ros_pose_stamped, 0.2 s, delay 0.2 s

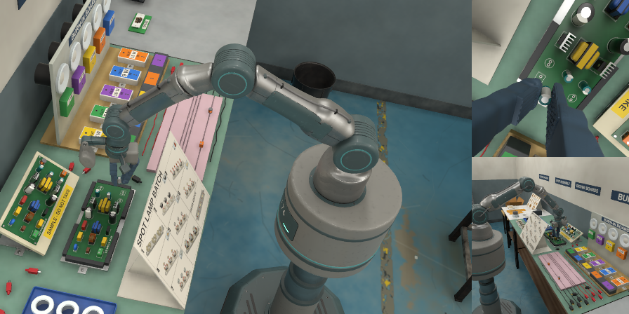R 660 -189 97, 0 -1 -100, 100 -8 0, 12. Base. Camera 771 1005 1523, -25 -64 -73, -96 22 15
pose: {position: {x: 0.6603, y: -0.1887, z: 0.0968}, orientation: {x: 0.736, y: 0.677, z: -0.002, w: 0.003}}
gripper: {position: 0.0124}
base: {forward: 0.0000, left: 0.0000, turn_left: 0.000}

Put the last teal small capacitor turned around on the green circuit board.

pose: {position: {x: 0.6585, y: -0.1664, z: 0.0747}, orientation: {x: 0.823, y: 0.568, z: 0.001, w: -0.002}}
gripper: {position: 0.0087}
